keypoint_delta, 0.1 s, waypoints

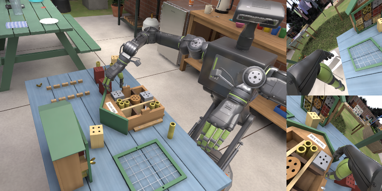R -104 650 927, 2 100 2, -83 2 -56, 55, tips 18 8 125, 21 79 124, 3 78 125, -10 40 66, -21 39 60. L 267 504 478, 0 100 0, 72 0 69, 96, tips 15 12 123, 21 -106 124, 4 -106 125, -13 -107 122, -28 -104 102. Base. Camera 771, 5 60 80, 100 -8 0

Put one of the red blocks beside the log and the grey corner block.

R438498604498502499495498488t498502499i502504501m501505500r500500499l501500498 L500500500499500500499500500 B500500500
